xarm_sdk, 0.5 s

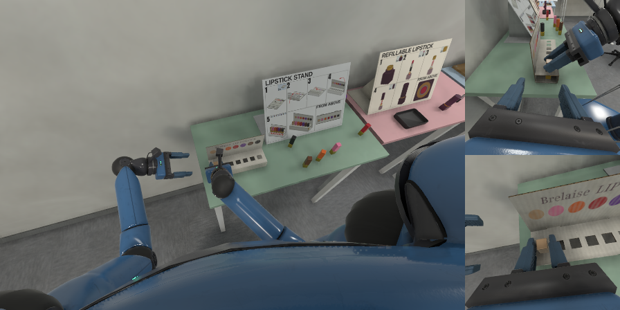R 491 -44 66, 73 1 -68, 2 -100 0, 28. L 504 70 97, 7 -89 -45, -98 1 -17, 69. Base. Camera 96 -17 797, 50 -13 -86, -24 -97 0
right.set_servo_cartesian([490.9, -44.4, 66.1, 179.6, -46.9, 1.2])
right.set_gripper_position(252)
left.set_servo_cartesian([503.8, 69.9, 96.6, -158.8, -61.3, -109.5])
left.set_gripper_position(624)
base.move(0.0, 0.0, 0.0)

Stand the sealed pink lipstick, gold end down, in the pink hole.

right.set_servo_cartesian([482.6, -45.4, 75.4, 179.6, -46.9, 1.2])
right.set_gripper_position(216)
base.move(0.1, 0.1, 0.0)
